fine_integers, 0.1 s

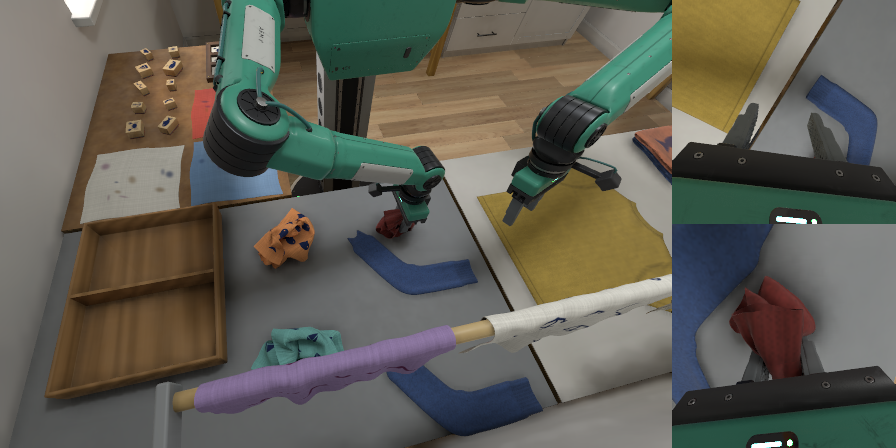R 446 7 23, 0 -1 -100, -100 0 0, 30. L 564 197 182, 16 6 -99, 35 -94 0, 60. Base. Camera 826 -283 719, -50 15 -85, 24 97 3
44644,735,2305,22248,-22151,107,3031,56374,19693,18179,-30554,-5496,-2606,5981,0,0,0

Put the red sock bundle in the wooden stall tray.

44580,627,4773,22246,-22149,96,2963,56363,19695,18190,-30546,-5494,-2614,5981,4,0,0
